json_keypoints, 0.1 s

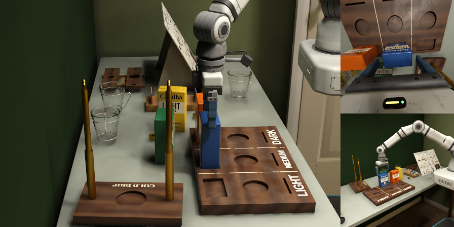R 497 507 162, 0 1 -100, -8 100 1, 104. Base. Camera 533 1732 685, 5 -92 -39, -100 -5 -1
{"arm": {"points": [497.1, 506.1, 282.1, 502.2, 445.3, 161.7, 492.4, 568.7, 162.6]}, "base": [0.0, 0.0, 0.000]}

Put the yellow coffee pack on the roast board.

{"arm": {"points": [503.6, 491.2, 304.1, 508.6, 433.9, 183.9, 500.0, 549.4, 184.3]}}
